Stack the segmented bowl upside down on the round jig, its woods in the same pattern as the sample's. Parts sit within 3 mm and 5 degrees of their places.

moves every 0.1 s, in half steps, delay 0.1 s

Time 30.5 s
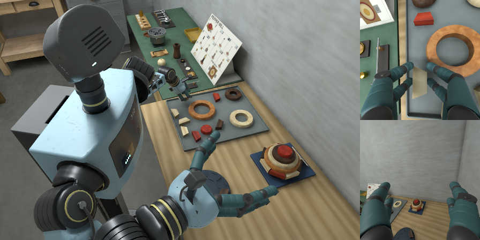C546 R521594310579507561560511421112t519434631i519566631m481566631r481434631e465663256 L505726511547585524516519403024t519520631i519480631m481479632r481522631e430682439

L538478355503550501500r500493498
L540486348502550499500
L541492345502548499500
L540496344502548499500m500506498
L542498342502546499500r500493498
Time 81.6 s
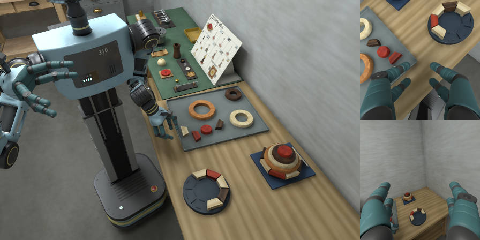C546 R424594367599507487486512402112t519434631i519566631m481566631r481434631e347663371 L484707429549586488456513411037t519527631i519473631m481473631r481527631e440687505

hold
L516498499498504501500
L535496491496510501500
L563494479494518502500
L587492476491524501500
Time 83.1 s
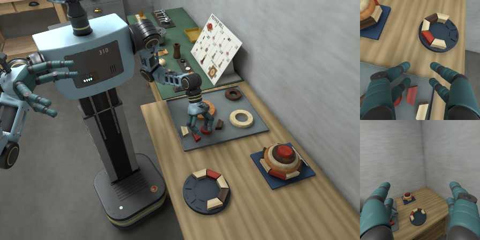C546 R424594368599507487486511402112t519434631i519566631m481566631r481434631e347663371 L518711437519583448412491454038t519527631i519473631m481473631r481527631e457685519

L439570596491530508500
L445564580494524509500
L458550559497518507500
L469538540498512504500
L482524524499508503500
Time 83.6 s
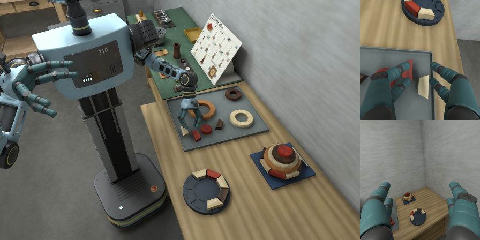C546 R424594368599507487486512402112t519434631i519566631m481566631r481434631e347663371 L506725456501581441405483475038t519527631i519473631m481473631r481527631e444672535

hold
hold
hold
hold
hold
hold
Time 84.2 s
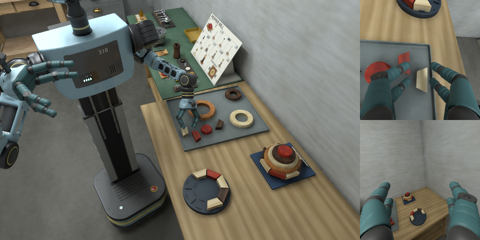C546 R424594368599507487486511402112t519434631i519566631m481566631r481434631e347663371 L504727458499581441404482477038t519527631i519473631m481473631r481527631e444671535

L493506497501502490500
L488514493504504481500
L483522492506504472500
L483524492507504471500
L487528494504502478500
L493530497502502489500
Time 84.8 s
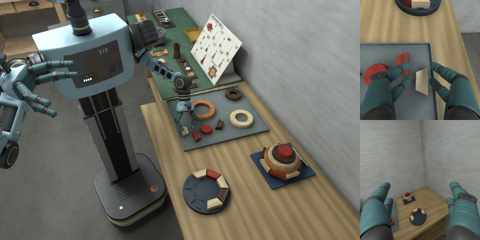C546 R424594368599507487486512402112t519434631i519566631m481566631r481434631e347663371 L502731457510582443402497479038t519527631i519473631m481473631r481527631e437670534

L498528501
L498524501t500496500i500505500m500504500r500495500
hold
L498508501t500496500i500505500m500504500r500495500
L497504502t500496500i500503500m500504500r500496500
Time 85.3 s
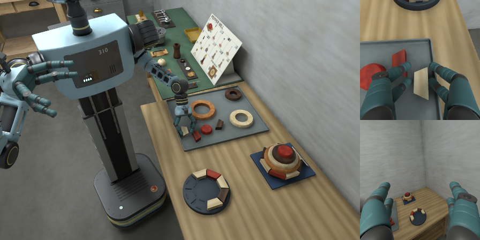C546 R424594368599507487486511402112t519434631i519566631m481566631r481434631e347663371 L501736456512582444402500480030t519524631i519477631m481476631r481523631e437670533

Lt500492498i500513496m500512497r500487496
L497500502t500482493i500528487m500528488r500472488
L498498501t500477489i500536479m500537479r500463479
L498492501t500506503i500490504m500501501r500501501
L498484501
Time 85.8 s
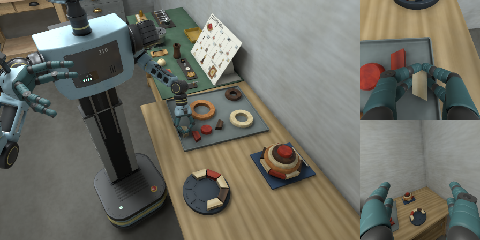C546 R424594368599507487486512402112t519434631i519566631m481566631r481434631e347663371 L501736456512582444402500480000t519509626i519498623m481480630r481519630e437670533

L498472501
L501464502
L501464502
L501472502t500501500m500503499r500498499
L500482500i500499500
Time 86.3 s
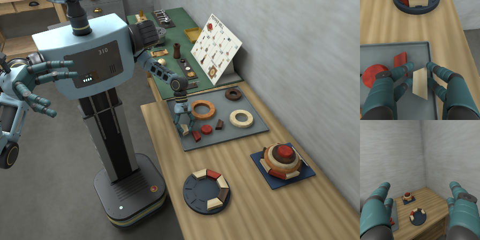C546 R424594368599507487486511402112t519434631i519566631m481566631r481434631e347663371 L501730456512582444402500479023t519520631i519481631m481478632r481522632e436669534

Lr500497499
Lm500503499
hold
Lm500504499r500496499
hold
L505496497r500495499
L516488487
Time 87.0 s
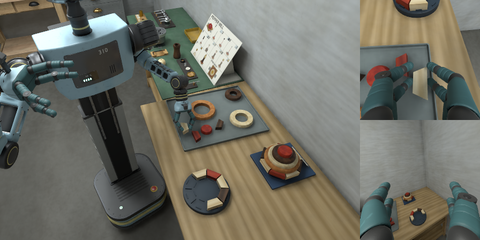C546 R424594368599507487486511402112t519434631i519566631m481566631r481434631e347663371 L501729456512582444402500480024t519520631i519480631m481479631r481522631e436669534

L532480469499498503500r500495499
L549474448499496503500r500495499
L564472423498496504500m500505499
L575474404499496506500r500494499
L576478387497496507500
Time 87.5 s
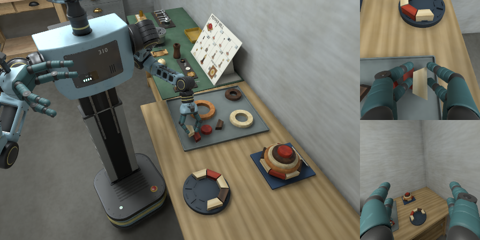C546 R424594368599507487486511402112t519434631i519566631m481566631r481434631e347663371 L511724445511582443403497478024t519520631i519480631m481479631r481521631e448679527

L571484376499494506500
L559490369498494504500
L545494362498494504500
L525496358496494505500m500506498r500494498
L509498355496494505500
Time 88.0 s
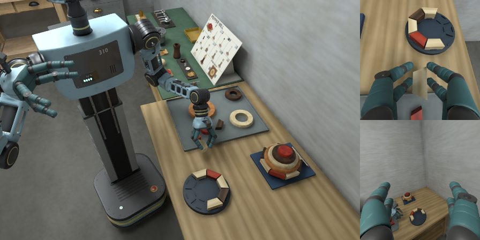C546 R424594368599507487486512402112t519434631i519566631m481566631r481434631e347663371 L522723420509582443404493474024t519520631i519480631m481478632r481521632e464689510

L490500355496496505500m500507498
L471500356496496505500
L454502360496496505500r500493498
L438504364496494505500
L431506375496494505500
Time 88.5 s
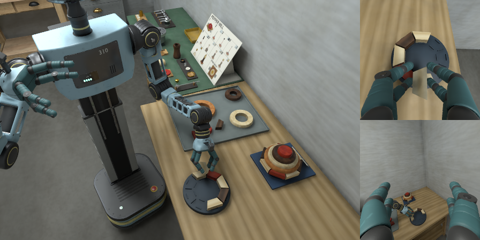C546 R424594368599507487486512402112t519434631i519566631m481566631r481434631e347663371 L518723388508581442405488471024t519520631i519480631m481479631r481521631e471691482

L431506392496496505500m500508498
L439506416
L451504441498498504500
L467502465
hold
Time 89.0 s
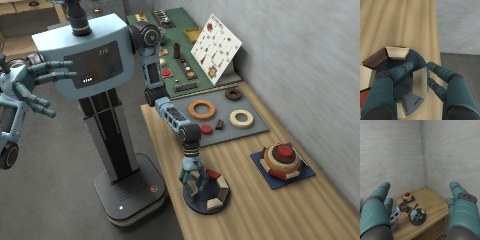C546 R424594367599507487486512402112t519434631i519566631m481566631r481434631e347663371 L507725370507581441406485468024t519520631i519480631m481479631r481521631e467689470

L494500494
Lr500492498
Lm500509497
hold
hold
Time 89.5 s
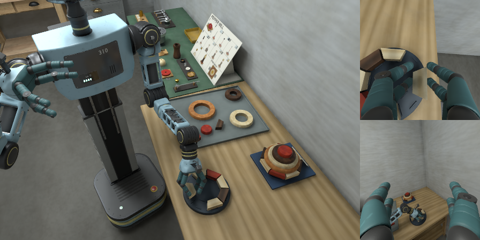C546 R424594368599507487486512402112t519434631i519566631m481566631r481434631e347663371 L506725369507580441406485468024t519520631i519480631m481479631r481521631e466689469

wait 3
Lr500491497
L499500503
L501514502
L501528502498500501500
L503536501m500509498r500491497
L501532502
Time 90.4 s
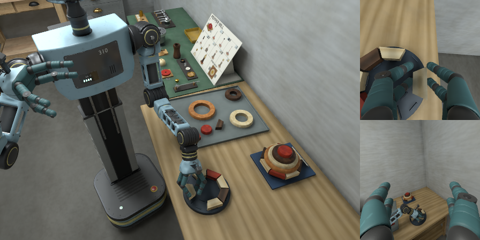C546 R424594368599507487486512402112t519434631i519566631m481566631r481434631e347663371 L506728369507580441406484469024t519520631i519480631m481479631r481521631e466689469

L501524502
L499516503m500510497r500491497
L504510502501502497500
L506506506502502492500
L502506503505500482500
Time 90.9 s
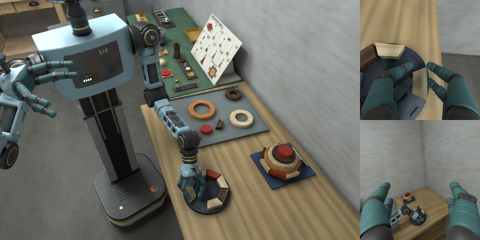C546 R424594368599507487486512402112t519434631i519566631m481566631r481434631e347663371 L507732369507580441406485469024t519520631i519480631m481479631r481521631e466689469

L496506501508500473500
L492504498508500476500m500510497
L493502500t500505500i500495500m500505498r500495498
L497500502503500493500t500507500i500493500m500502498r500498498
L499500503m500501498r500499499
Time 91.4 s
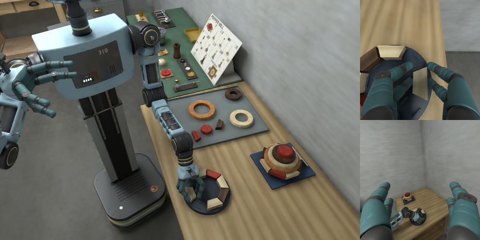C546 R424594367599507487486512402112t519434631i519566631m481566631r481434631e347663371 L506733369518581444405499469029t519523631i519478631m481479631r481522631e465689470

Lm500500499r500499499
Lm500499500r500500499
Lm500498500r500501500
Lm500498500r500502500
Lm500497501r500503501
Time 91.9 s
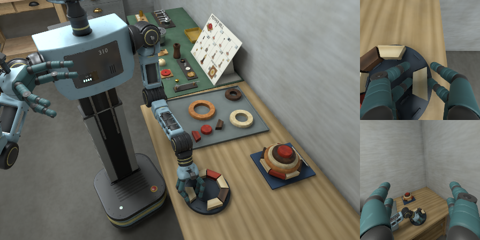C546 R424594368599507487486512402112t519434631i519566631m481566631r481434631e347663371 L506733369518581445405500469038t519527631i519473631m481477630r481523630e465689469

Lm500497501r500504501
Lm500497501
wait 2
L499490503
L499480503
L499466503
L502460506
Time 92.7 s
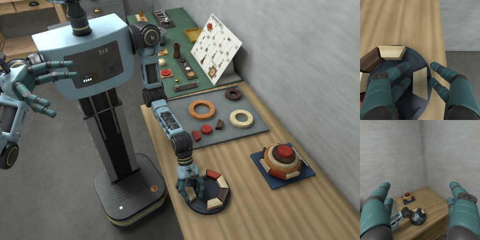C546 R424594368599507487486512402112t519434631i519566631m481566631r481434631e347663371 L506732369518581445405500469038t519527631i519473631m481474631r481527631e464689470

L512462528500506500500
L523472557500514500500
L539482594500522500500
L550486618500528500500e541512598
L557490635500530500500
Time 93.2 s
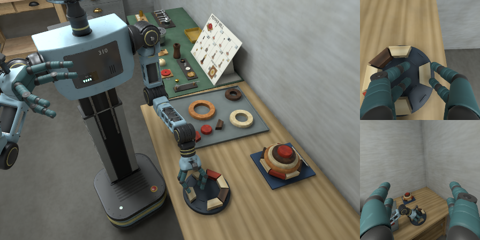C546 R424594367599507487486512402112t519434631i519566631m481566631r481434631e347663371 L509726376515581444403500474038t519527631i519473631m481473631r481527631e466690475

L558494641500530500500
L557498643500528500500
L557498643500526500500
L558498641500524500500
L558498641500524500500
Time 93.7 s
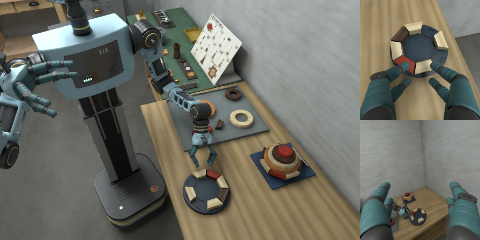C546 R424594368599507487486512402112t519434631i519566631m481566631r481434631e347663371 L521725407503581442400500496038t519527631i519473631m481473631r481527631e475689502

L559500643502524499500
L559502643502526499500
L559504643502526499500
L558504641501526502500
L558506641500526500500
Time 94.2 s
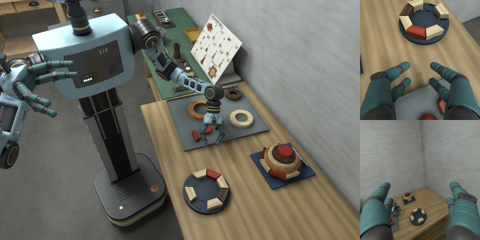C546 R424594368599507487486511402112t519434631i519566631m481566631r481434631e347663371 L533725436492581443401500514038t519527631i519473631m481473631r481527631e480682519

L556506638500526500500
L551506627502526499500
L543508611502524499500
L532506584502520499500
L524506561502514499500
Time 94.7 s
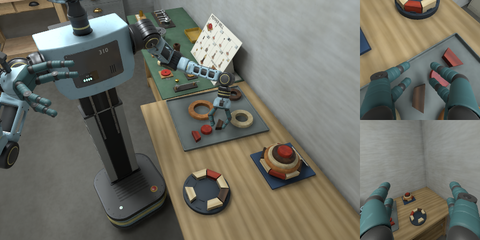C546 R424594368599507487486511402112t519434631i519566631m481566631r481434631e347663371 L543726462482581445405500532038t519527631i519473631m481473631r481527631e485676527

L513502534502510499500
hold
hold
hold
L497500502
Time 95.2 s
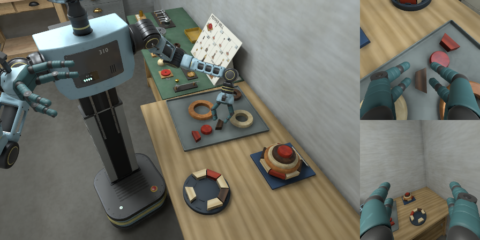C546 R424594368599507487486511402112t519434631i519566631m481566631r481434631e347663371 L545727468479582446407501537038t519527631i519473631m481473631r481527631e487675527

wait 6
L497498499
hold
hold
hold
L497516499501498502500
L496532498
L496542498
L497540499500498500500
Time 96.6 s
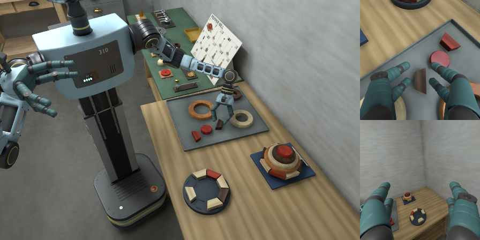C546 R424594368599507487486511402112t519434631i519566631m481566631r481434631e347663371 L545730467479582447407499536038t519527631i519473631m481473631r481527631e487676526

L497530499
L498522501t500495500i500505500m500505500r500495500
hold
L498506501t500495500i500506500m500505500r500495500
L498502501t500496499i500506499m500506499r500495499
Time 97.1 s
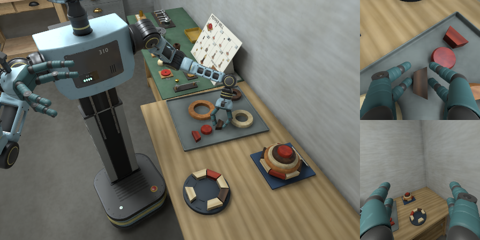C546 R424594368599507487486511402112t519434631i519566631m481566631r481434631e347663371 L545736467479582446407500536030t519523631i519477631m481477631r481523631e486676525

Lt500487496i500519493m500519493r500481494
Lt500480492i500530486m500531486r500470486
Lt500502501i500496501m500501500r500499500
L498492501t500510504m500500501
L498484501r500499501
